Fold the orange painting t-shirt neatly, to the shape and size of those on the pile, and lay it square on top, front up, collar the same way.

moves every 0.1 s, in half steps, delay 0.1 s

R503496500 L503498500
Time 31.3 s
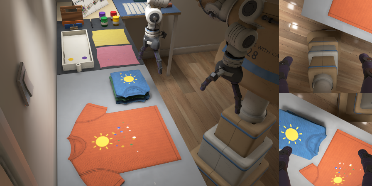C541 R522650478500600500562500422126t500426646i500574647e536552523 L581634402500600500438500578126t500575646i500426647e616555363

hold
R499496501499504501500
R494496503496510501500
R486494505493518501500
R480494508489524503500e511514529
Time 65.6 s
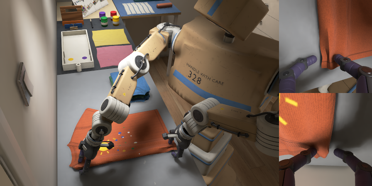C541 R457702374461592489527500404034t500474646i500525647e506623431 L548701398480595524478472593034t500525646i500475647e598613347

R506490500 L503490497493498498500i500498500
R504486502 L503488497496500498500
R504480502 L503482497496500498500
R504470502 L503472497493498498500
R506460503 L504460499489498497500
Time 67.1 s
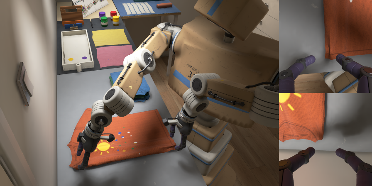C541 R458687372461591489527500404040t500471646i500528647e511618428 L548687396484599506474490596040t500529646i500472647e594598356

R515494510501496499500 L501492480499492501500
R524492513501494499500 L501490472497490500500
R529490514501490499500 L499490467496488501500
R534488515501488499500 L500490465496484501500
R539488515503488497500 L500488459496482501500
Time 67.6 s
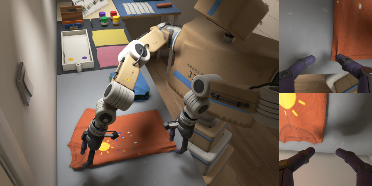C541 R463686373462592488532501405040t500471646i500528647e506612431 L547686390483598502466492594040t500529646i500472647e596597355

R546488517503486497500 L501488455494482503500
R552486517504484496500 L500486450494480503500
R556486519504482496500 L499486449494478503500
R560488517504482496500e495472513 L499486446494478503500
R563488520503480494500e498464513 L499488446494478503500
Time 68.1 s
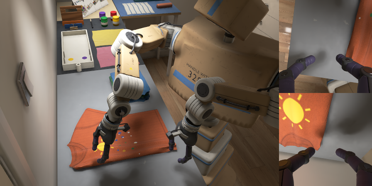C541 R474684376466593486544502410040t500471646i500528647e499605437 L547683378482598496452495587040t500529646i500472647e600595351

R567486522506478495500 L499488443493476501500
R570486522506478495500 L499486441491476503500
R574488520506476495500e505478506 L497488439491476503500
R577490521506476495500e513470505 L497490439493474504500
R579490522506474495500e514474503 L499490438493474504500e506496497
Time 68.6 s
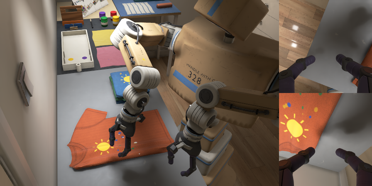C541 R493681381473595483562504422040t500471646i500528647e498597441 L546680361482597486433498574040t500529646i500472647e604594349

R580492523506474495500e511484500 L499492438491474503500e505484506
R580492523506474495500e511490497 L497492439491474503500e500484508
R583492524507474493500e514490495 L497492439493474504500
R581494522507474493500 L497494439493476504500
R581496522506472495500 L497496439493476501500
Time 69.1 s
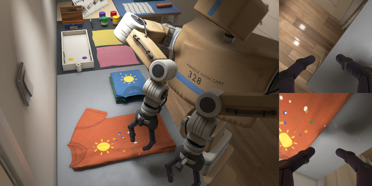C541 R514679386481597482579504438040t500471646i500528647e502591441 L545679344484596476418500557040t500529646i500472647e605592349

R581496522506472495500 L497496442493476501500
R580496523506474495500 L499498443491476503500
R576498522506476495500 L499498446493478504500
R572498520504476496500 L499498449494478503500
R570498519504476496500 L499498452494480503500
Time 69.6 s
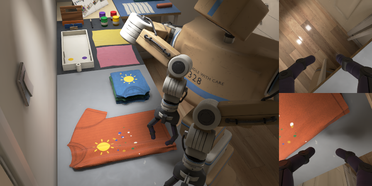C541 R535679391489598483591503459040t500471646i500528647e507590438 L545679328488594468408501538040t500529646i500472647e603594349

R567498519504478496500 L497498456493482501500
R560498517504480496500e524496491 L497498459494482503500
R555498517504482496500 L498498463494484503500
R550498516503484494500 L499500467494486503500
R543498514503486494500 L499500473494488503500
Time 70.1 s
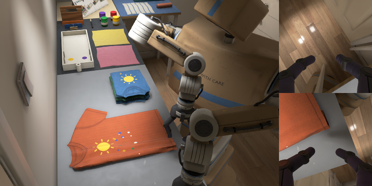C541 R551679395495599485597502476040t500471646i500528647e514589435 L544679317492592462403501523040t500529646i500472647e600598350

R536500512503488497500 L499498476496490501500
R522498506 L500496486497494500500
hold
hold
hold
R500498503
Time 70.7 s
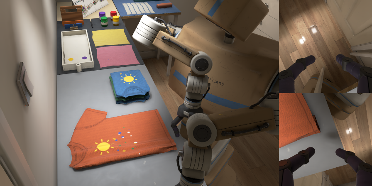C541 R557679397497599487599500483040t500471646i500528647e518589434 L544679312494591460401501517040t500529646i500472647e598599352

hold
R499500501 L501496504
R497500500
hold
L501498504
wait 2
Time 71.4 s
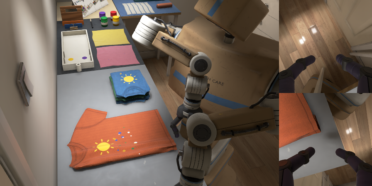C541 R557680396498599487599500483040t500471646i500528647e518589434 L544679312494591460401501517040t500529646i500472647e598599352

B500501495
B500502487
B500504478
B500506469
B501507460
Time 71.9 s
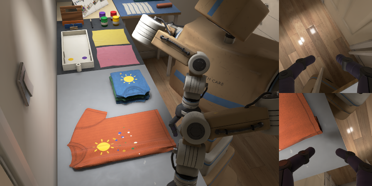C541 R555680398497599487598500478040t500471646i500528647e518589436 L538679314492591460402501521040t500529646i500472647e595599351

B501509451
B501511444
B501512436
B501513431
B501514425
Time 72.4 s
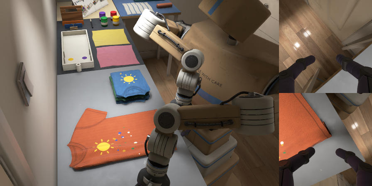C541 R549680402495599487593500462040t500471646i500528647e519589447 L518679323486591462407501537040t500529646i500472647e580599350

B501515420
B501515417
B501516416
B501516415
B501516414
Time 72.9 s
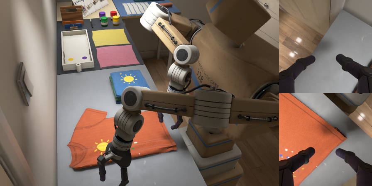C541 R541680413491599489578500437040t500471646i500528647e525589464 L489679345475591468422501562040t500529646i500472647e555599353

B502516415
B502515419
B501515419
B501514423
B501513431
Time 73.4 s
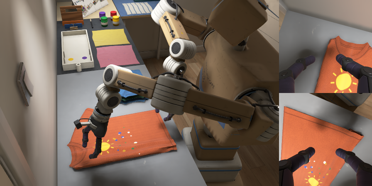C541 R536680426488599493553500415040t500471646i500528647e536589479 L465680380466591478446501584040t500529646i500472647e532599365

B501512436
B500511443
B500509450
B501508459
B501506468
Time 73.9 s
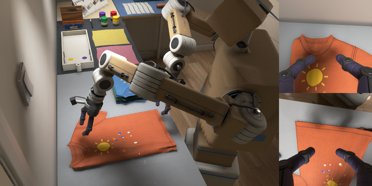C541 R535680435487599495536500407040t500471646i500528647e547589488 L456679403463591485463501593040t500529646i500472647e518599377

B500504478
B500502487
hold
hold
hold
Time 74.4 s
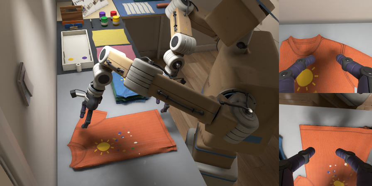C541 R535680439487599496529500404040t500471646i500528647e551589490 L454679412462591487470501596040t500529646i500472647e514599382

R501500501 L503500500
R501504501 L501504501
R501510501 L499508501
R503516503 L497514503
R501520504 L496520501
R501524504 L494524503
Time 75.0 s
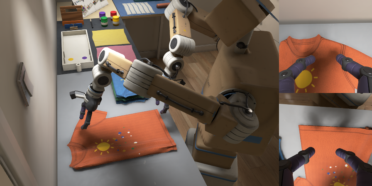C541 R535682439487599496529500404040t500471646i500528647e550591490 L454682413462591487470501595040t500529646i500472647e514601382

R500526503 L493526504
R500528503 L491530503
R501530504 L490530504
R501532504 L491532503501502501500
R501532504 L493530504
